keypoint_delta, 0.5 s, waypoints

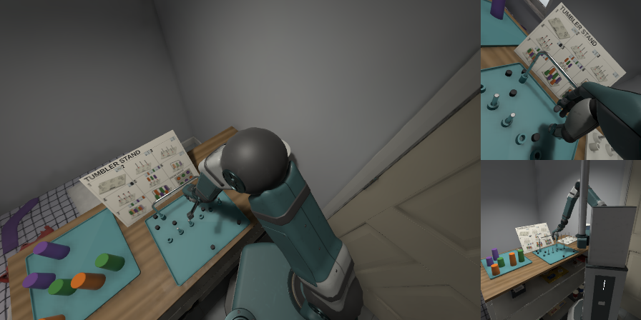R -204 727 328, 0 100 0, -76 0 65, 24, tips 15 28 124, 24 66 126, 6 67 126. Base. Camera 862, 0 79 61, 100 0 0

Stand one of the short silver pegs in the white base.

R472548433506500500491500496t500499500i501500500m500500500 B500500500
